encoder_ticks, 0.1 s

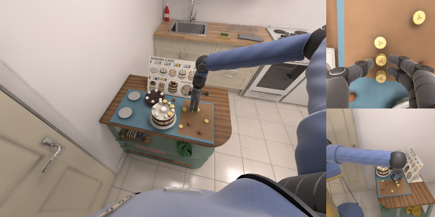R joints 94 46 -120 104 -64 -4 -17, 712 -320 888, 0 -1 -100, -96 29 0, 30, tips 0 -27 177, 15 25 178, -15 26 178. Torso joints 826. Base. Head -8 51. Camera 132 -18 1636, 62 -8 -78, -14 -99 0
3119,2576,685,3236,1321,2000,1855,30,0,-27,177,15,25,178,-15,26,178,826,0,0,2048,1958,2629

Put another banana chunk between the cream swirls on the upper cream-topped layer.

3105,2573,684,3227,1331,1991,1849,40,0,-32,177,15,30,178,-15,31,178,827,0,0,2048,1958,2629
